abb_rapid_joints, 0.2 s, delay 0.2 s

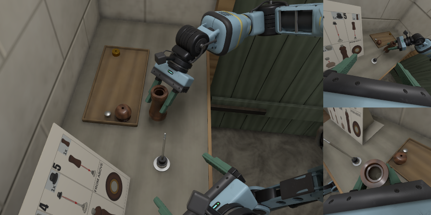R joints 44 52 -34 114 -113 58 -17, 491 -218 111, 40 54 -74, 81 -59 0, 46. L joints 47 27 -22 141 -127 86 23, 413 81 280, 47 -68 -56, -68 -68 25, 110. Torso joints 450. Base. Camera 462 279 766, 2 -60 -80, -99 -9 5
T_ROB_R: MoveAbsJ [44.3,52.4,-34.1,113.5,-112.6,57.8,-16.8], vmax, fine, tool0;
T_ROB_R: g_MoveTo 46.3;
T_ROB_L: MoveAbsJ [46.8,27.4,-21.8,141.3,-127.0,85.9,23.5], vmax, fine, tool0;
T_ROB_L: g_MoveTo 110.0;
Set_torso [450.5];
Set_base [0.0,0.0,0.0];

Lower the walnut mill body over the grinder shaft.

T_ROB_R: MoveAbsJ [51.0,54.6,-31.2,125.0,-110.4,67.8,-4.9], vmax, fine, tool0;
T_ROB_R: g_MoveTo 29.9;
